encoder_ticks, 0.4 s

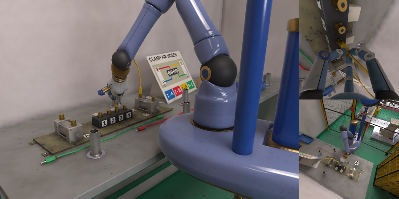R joints 29 31 41 128 -99 45 131, 533 -63 117, 48 -41 -77, 59 -51 63, 9, tips 0 -16 146, 10 6 147, -9 6 147. Torso joints 592. Base. Camera -154 749 428, 51 -81 -29, -85 -53 -1
2380,2402,2514,3505,918,2564,3535,9,0,-16,146,10,6,147,-9,6,147,592,0,0,2048

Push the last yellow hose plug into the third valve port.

2366,2433,2502,3509,879,2577,3576,3,0,0,138,-11,-6,132,14,-9,131,591,0,0,2048
